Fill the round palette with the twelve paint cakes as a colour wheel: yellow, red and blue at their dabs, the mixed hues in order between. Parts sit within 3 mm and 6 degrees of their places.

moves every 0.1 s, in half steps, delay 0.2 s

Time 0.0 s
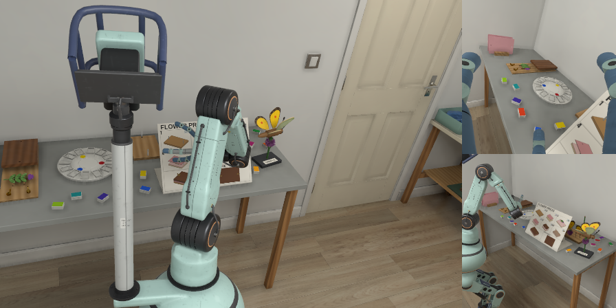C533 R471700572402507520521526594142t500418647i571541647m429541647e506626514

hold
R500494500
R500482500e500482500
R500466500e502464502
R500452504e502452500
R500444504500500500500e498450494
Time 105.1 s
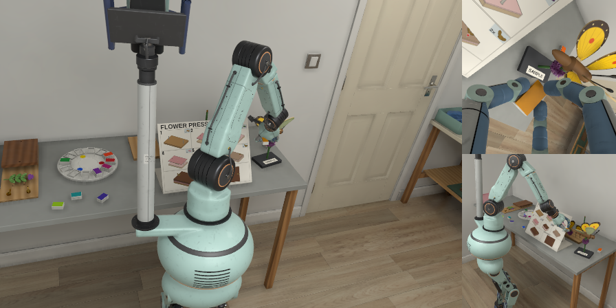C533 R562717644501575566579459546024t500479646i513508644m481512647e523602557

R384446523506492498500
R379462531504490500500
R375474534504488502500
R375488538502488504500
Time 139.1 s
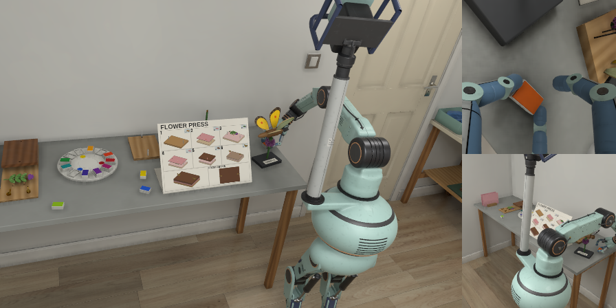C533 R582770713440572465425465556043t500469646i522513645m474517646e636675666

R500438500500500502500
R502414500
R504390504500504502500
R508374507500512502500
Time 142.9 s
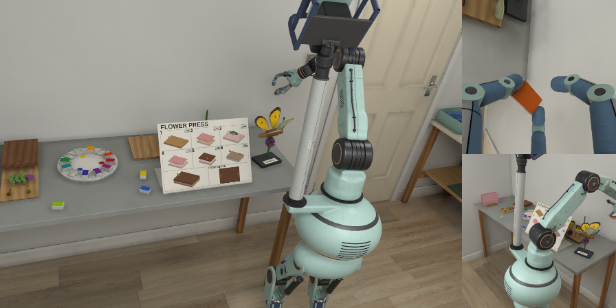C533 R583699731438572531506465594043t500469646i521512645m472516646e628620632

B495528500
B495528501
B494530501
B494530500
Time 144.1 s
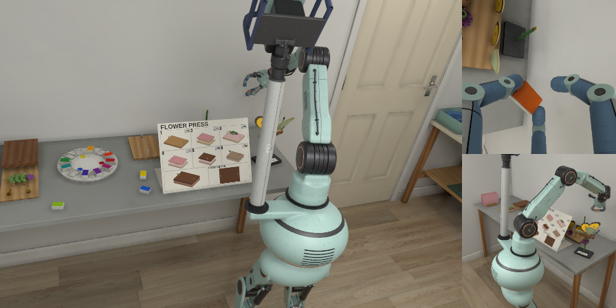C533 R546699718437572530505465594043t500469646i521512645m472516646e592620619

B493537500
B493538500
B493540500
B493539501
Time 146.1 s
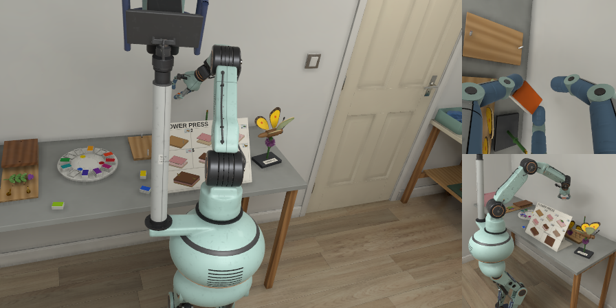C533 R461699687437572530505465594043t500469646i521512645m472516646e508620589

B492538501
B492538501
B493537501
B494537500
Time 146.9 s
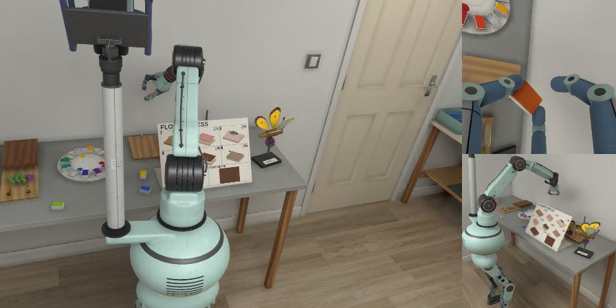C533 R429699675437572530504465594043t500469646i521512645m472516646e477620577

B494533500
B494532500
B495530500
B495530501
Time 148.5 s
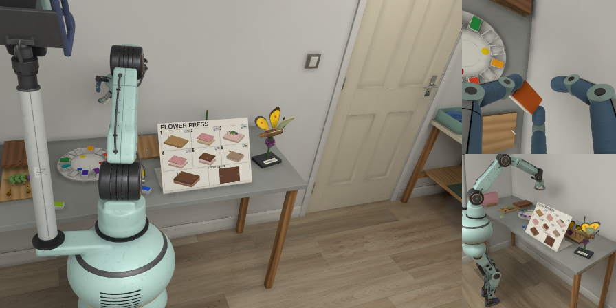C533 R383699658437572529504465594043t500469646i521512645m472516646e430620559

B498512501
B498510500
B499509500
B499508500
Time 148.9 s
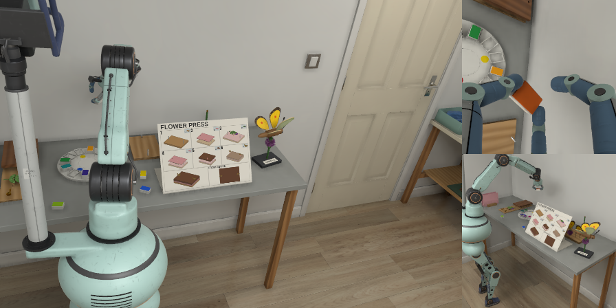C533 R377699655437572529504465594043t500469646i521512645m472516646e425620557

B499506500
B499504500
B499503500
hold
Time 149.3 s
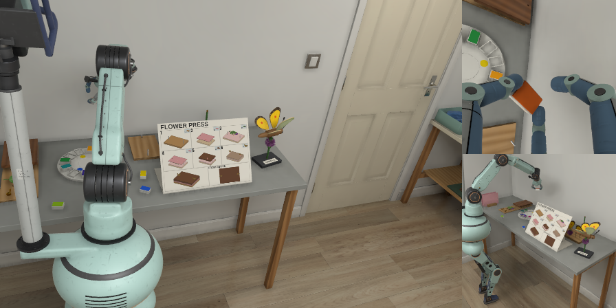C533 R374699654437572529504465594043t500469646i521512645m472516646e422620557

hold
hold
hold
R504512504
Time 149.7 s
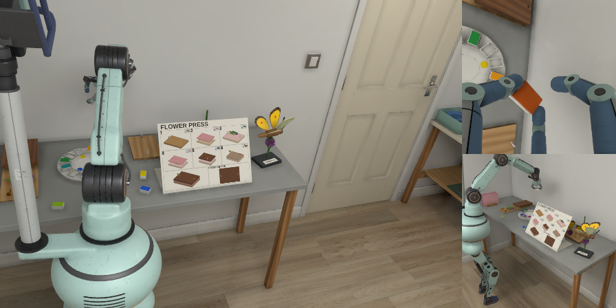C533 R373699654437572529504465594043t500469646i521512645m472516646e422620556

R505530508
R509558513500502500500m506496498
R511586515
R511612515500502500500
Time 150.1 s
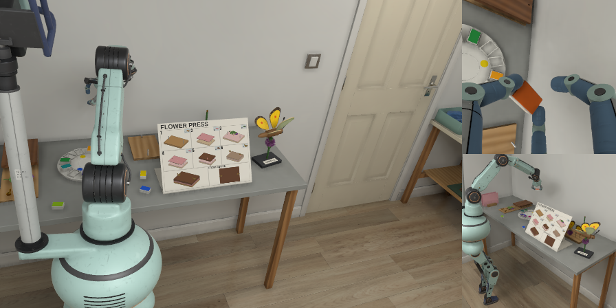C533 R374702655437572529504465594043t500469646i521512645m472516646e422621558

R511628515
R509634511502502498500m504494499
R506634506502504498500
R504628504
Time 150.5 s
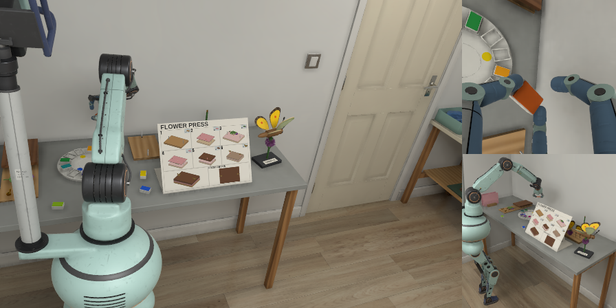C533 R377728658437572530505465594042t500469646i521512645m473517646e422635570

R502616502
R502586502
R500558500
R500534500
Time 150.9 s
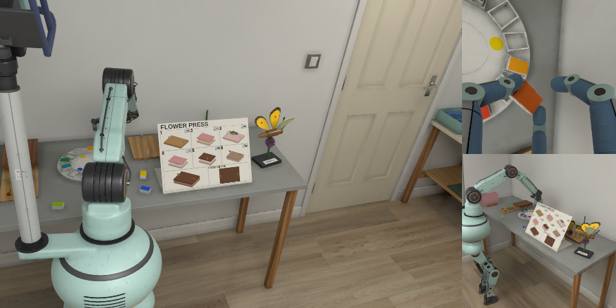C533 R377752659438572531506465593042t500469646i521512645m473516647e422647577

R500520498
R500508498
hold
R500500500
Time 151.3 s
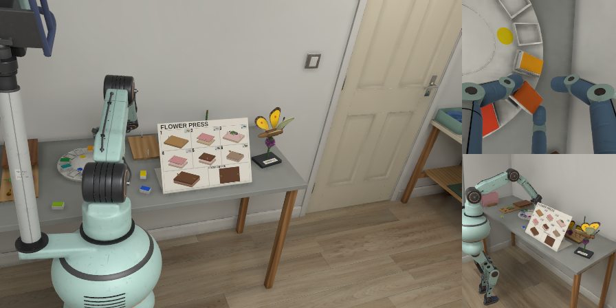C533 R377762659438572531506465593042t500469646i521512645m473516647e421654580

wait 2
R500508498498500500500
R500516496
R498518498498502500500
R498516500
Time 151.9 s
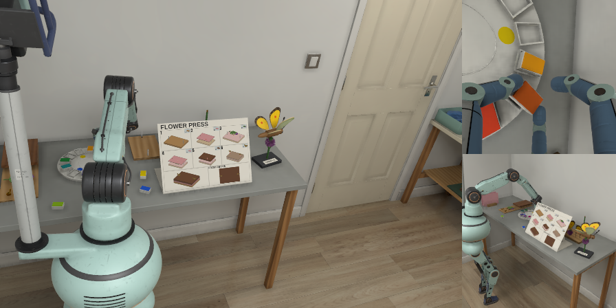C533 R377762659438572531506465593042t500469646i521512645m473516647e421654580

R498514500
R500510500
R502504500
R504502500
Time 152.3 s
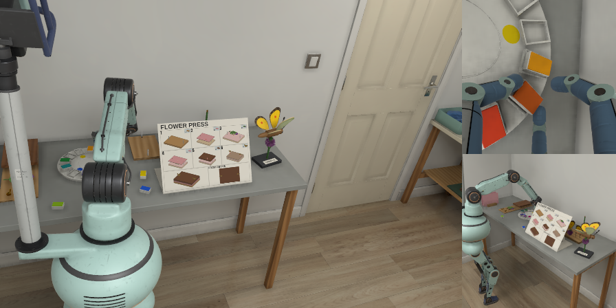C533 R377766659438573531507466594042t500469646i521512645m473516647e421657581

R502502500
R500502500m504493498
hold
hold
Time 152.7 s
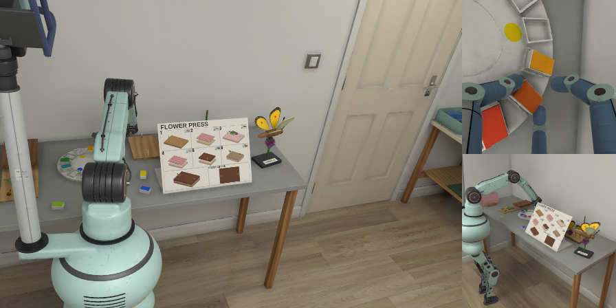C533 R377767659438572531507466594042t500469646i521512645m473516647e421657581

hold
Rt500502499m502497499
R500498500t500501500m501500500
R500496500t500498500i502501500m498501500
R500494500t500496500i504502500m496502500
R500490500t500493500i509505501m493503500
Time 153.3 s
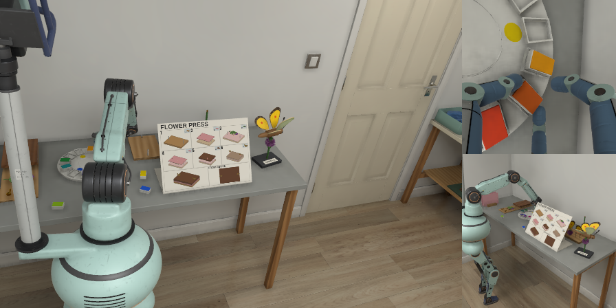C533 R377767659438572531507466594043t500469647i521512645m472516647e421657581

R500482498i509505501m496502500
R509472491497506492500t500497500i507504501
R519464481494516479500i504503501
R535468467492528471500i503502501
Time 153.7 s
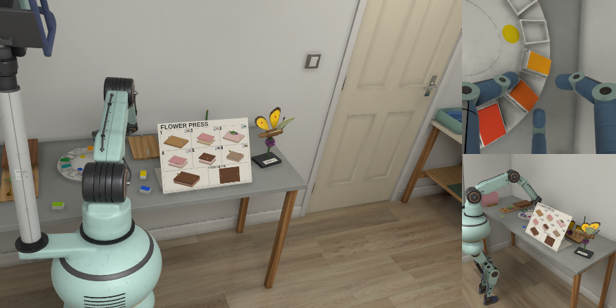C533 R378764658439573531507466594058t500462647i530517646m467519647e421653579

R552478454491538467500
R568486445491544465500
R577492442494546469500
R570498447500542478500
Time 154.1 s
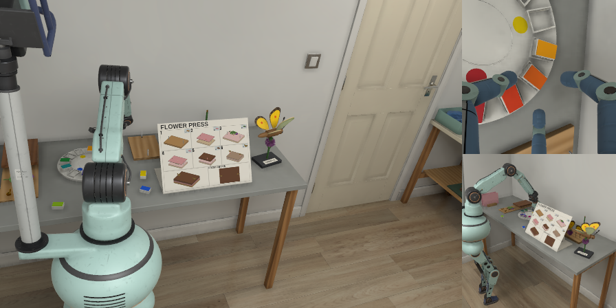C533 R387758651464585537522469592061t500462647i533519647m467519647e418637570

R564500453503538482500
R564504451503538484500
R560506450505534490500
R554508452508530495500
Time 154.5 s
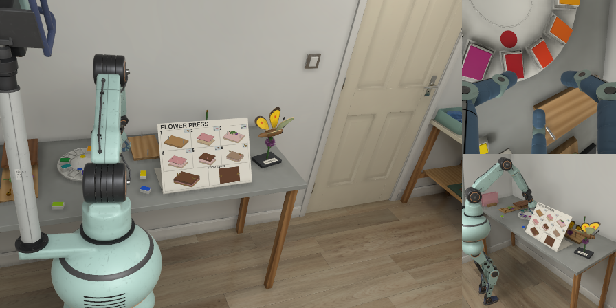C533 R403757641490589545543463582061t500462647i533519647m467519647e417628564

R552508454510528499500
R556508448510532501500
R570512431510540505500
R577518416511546509500
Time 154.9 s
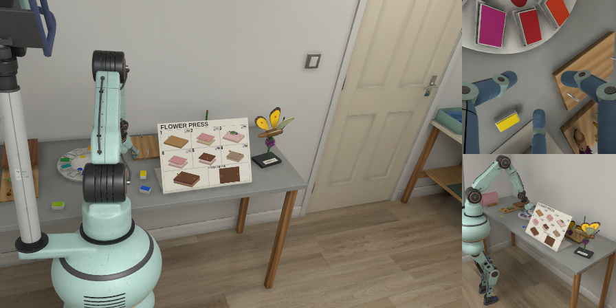C533 R413758632502587550557458570061t500462647i533519647m467519647e418626562

R573520407511548515500
R566522405510546521500
R551518414508540523500
R537512431504532520500
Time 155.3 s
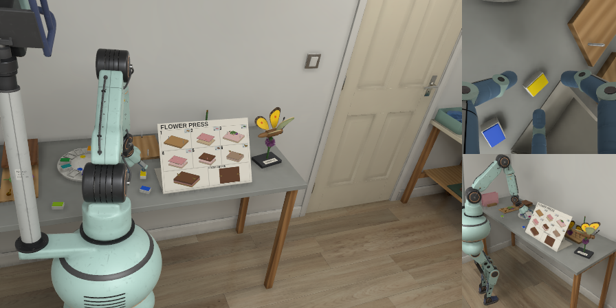C533 R429761615513583554579458545061t500462647i533519647m467519647e422624561

R520504453505522514500
R508498473505514508500
R501498488502506504500
hold
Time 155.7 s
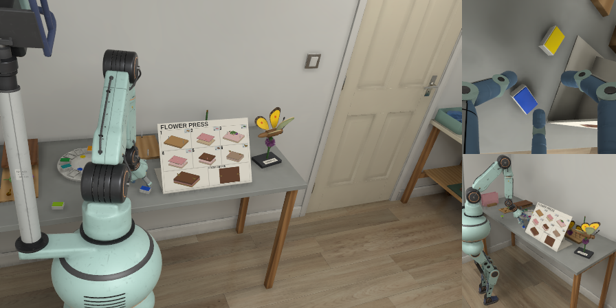C533 R437763599514582556593470521061t500462647i533519647m467519647e428625562

hold
R506506502t500498500i502501500m498501500
R514514503
R522524506500498500500t500498500
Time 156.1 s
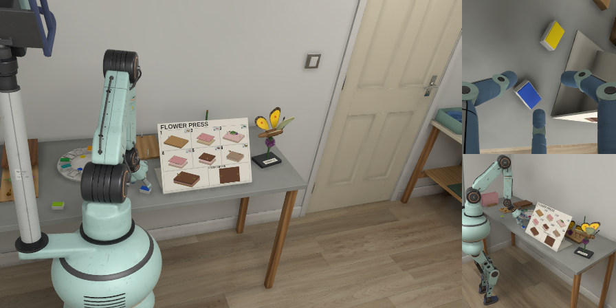C533 R437763598513582556594471520061t500462647i533519647m467519647e428624561

R525530508
R518530505
R506524500
R500512500
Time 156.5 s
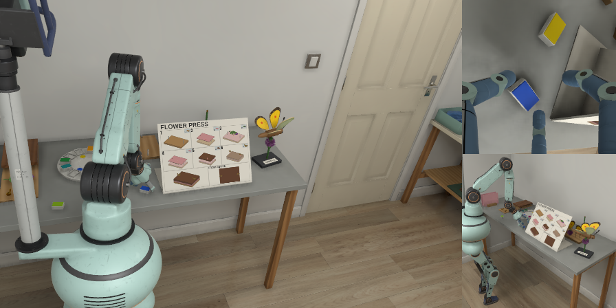C533 R441767599513582556594471520065t500460647i535520647m465520647e431629565

hold
hold
Rt500506500i494497500m506497500
Rt500502500i498498500m502499500
Rt500505499i493496498m507496498
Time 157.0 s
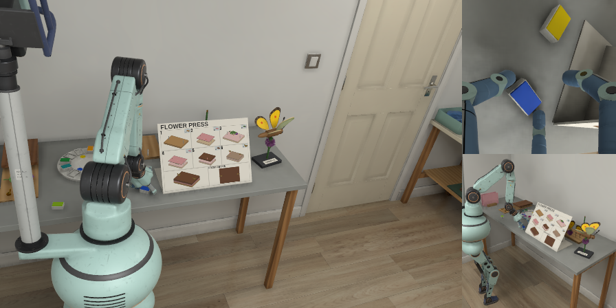C533 R442770600513582556594471520065t500460647i535520647m465520647e432632568

Rt500505500i495497500m505497500
hold
Rt500504501i497498501m503498501
Rt500501500i499499500m501499500
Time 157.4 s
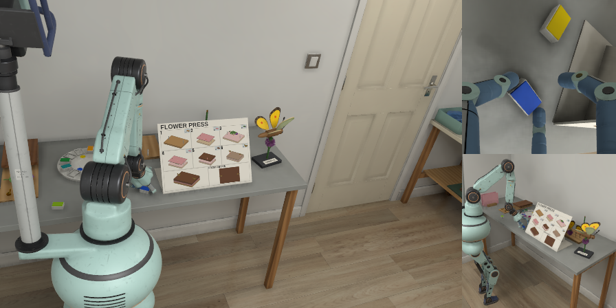C533 R442770600513582556594471520052t500465646i529517646m471517646e432632568

Rt500504499i495497498m505497498
Rt500504498i495497498m506496498
R500494500t500506498i494497498m507495498
R496484500500498500500i496498499
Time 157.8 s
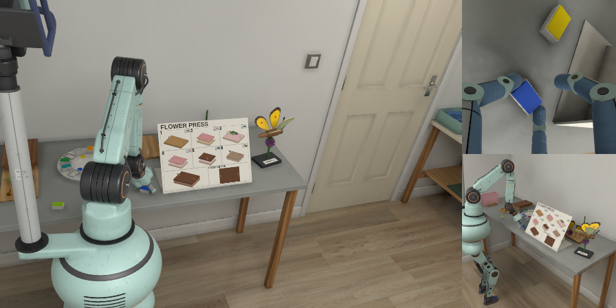C533 R442770600513582556594471520045t500468647i525514646m474516646e432632568

R484472503500494500500m505494498
R467462506500486500500m504494498
R435462511500468500500
R406464517500450500500
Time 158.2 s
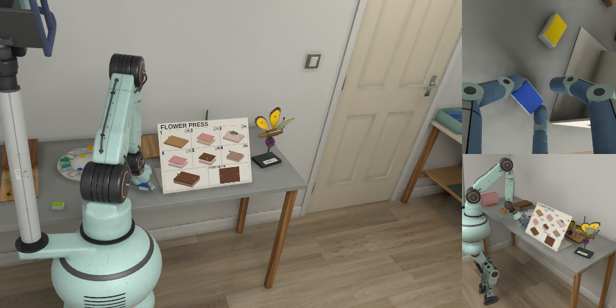C533 R440766600511582556593471523041t500469646i520512645m475517646e432629565

R388472519500442500500
R384480519500440500500
R380484521500436502500
R382486521500436502500m503493498
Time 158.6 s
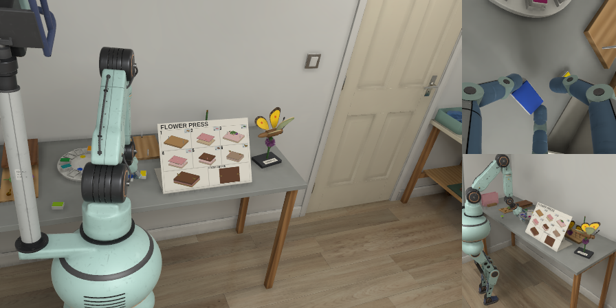C533 R419759603491582557578471555040t500469646i520512645m475516646e425622559

R380490521500436502500
R378494521498436502500
R382496521498438502500
R384500523500438500500
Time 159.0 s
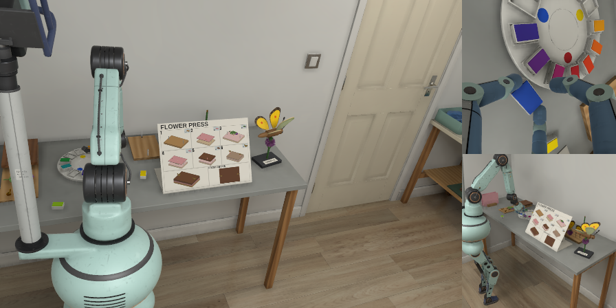C533 R392757608466582546545471584041t500469646i520512645m474516646e418621557

R392506522500442500500
R404512519500448502500
R433520513500464502500
R459526507500482502500
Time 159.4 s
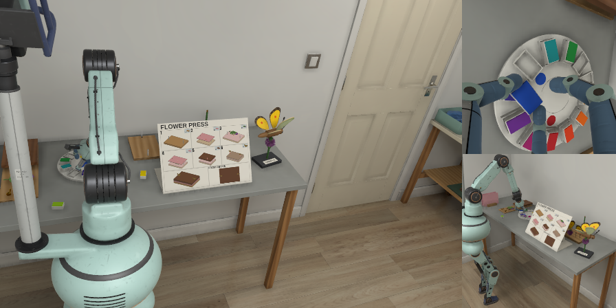C533 R368757612451582528505471596041t500469646i520512645m474516646e411625559

R482522503500494502500
R494514502
R500506500
hold
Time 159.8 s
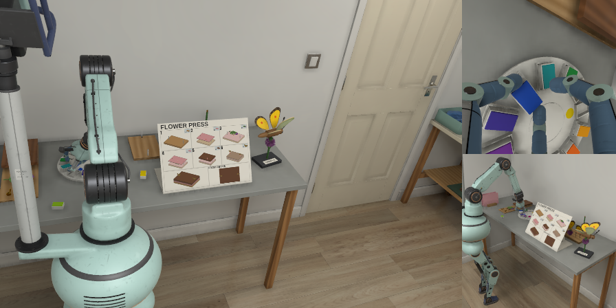C533 R360762613447582521493472596041t500469646i520512645m474516646e407632564

R500502500
hold
R500500500
hold
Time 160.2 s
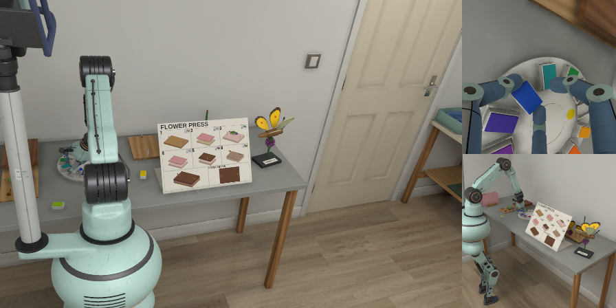C533 R360762613447582521494471596041t500469646i520512645m474516646e407632564

R498504500500500498500
R494512502500498496500
R494518502500498494500
R498516502
R498512500
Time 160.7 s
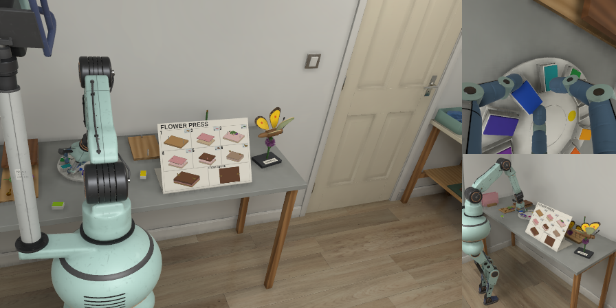C533 R359764613448583521492471596041t500469646i520512645m474516646e406633565

R498510500
R500508500
R504504500
R504502500
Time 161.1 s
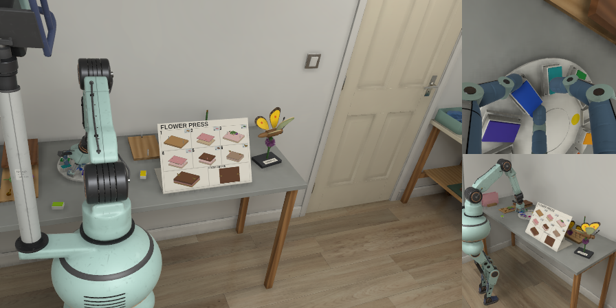C533 R359767613449584521492471595041t500469646i520512645m474516646e404635566

R500502500
hold
hold
hold
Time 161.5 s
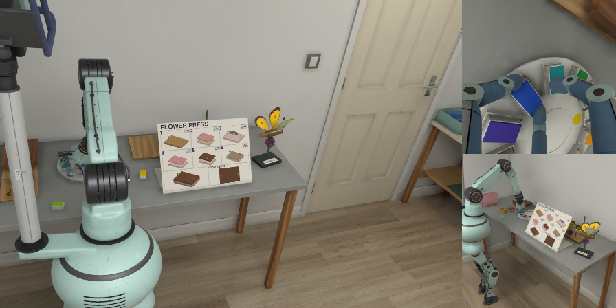C533 R359767613449583521492471595041t500469646i520512645m474516646e405636566

R500498500t500503499m502496499
Rt500499500m501500500
R500496500t500498500i502501500m498501500
R500496500t500496500i504502500m496502500
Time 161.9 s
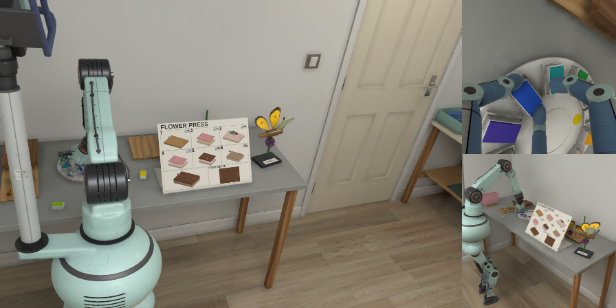C533 R359767613449583521492471595041t500468646i520512645m474516646e405636566

R500494500t500493500i510506501m493503500
R500490500t500496500i510506501
R500476496500502500500t500498500i509505501
R499464488500508500500i505503501
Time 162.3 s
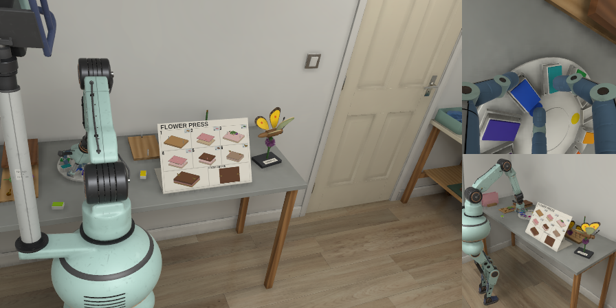C533 R359766613449583521492471595056t500462646i527516645m468519647e405635565

R498460474500520502500
R497464462500532502500
R497476458500534500500
R499486456500532500500
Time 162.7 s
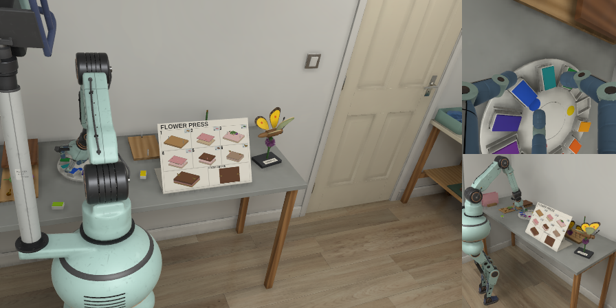C533 R359759609451583526502471596060t500462646i532519646m467520647e405629561

R498492454500532502500i501500500
R498494452500534502500
R498496448500536500500
R499498440500538500500
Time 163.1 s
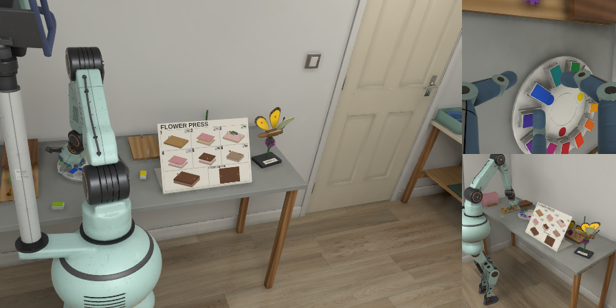C533 R359755599459583539529471591061t500462646i533519646m467520647e400621551

R497502430500540500500
R496504419500544502500
R497510408500548502500
R496516397500550500500
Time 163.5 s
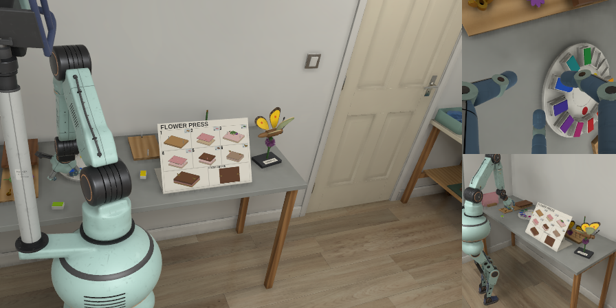C533 R358755586470582548551471581061t500462646i533519646m467520647e394619545

R497522404500544500500
R498524418500536500500
R500526444500524500500
R500526468500514500500
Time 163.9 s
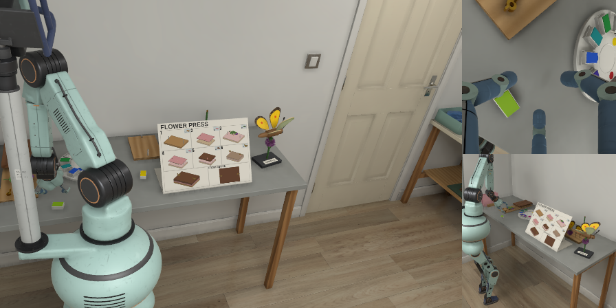C533 R358759564488582556577471558061t500462646i533519646m467520647e375621530

R499516488
hold
hold
hold
